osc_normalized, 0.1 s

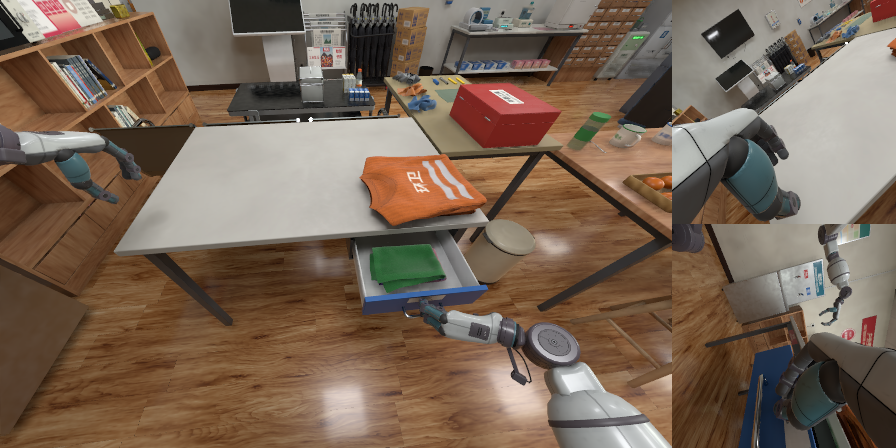R 441 -301 695, 71 26 -66, 0 93 36, 6, tips 21 45 153, 30 71 154, 6 71 154. L 691 457 1013, 13 -3 -99, -97 21 -13, 53, tips 21 -21 154, 30 -95 155, 6 -95 154. Base. Head -6 49. Camera 225 -8 1348, 66 -6 -75, -10 -100 0

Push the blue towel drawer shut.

[0.048, -0.001, 0.000, 0.000, 0.000, 0.000, 0.88, 0.000, 0.000, 0.000, 0.000, 0.000, 0.000, -0.002, 0.007, 0.003, 0.000, 0.000, 0.000, 0.000, 0.000, 0.000, 0.11, 0.000, 0.000, 0.000, 0.000, 0.000, 0.000, 0.000, 0.000, 0.000, 0.000, 0.000, 0.000, 0.000, 0.000]
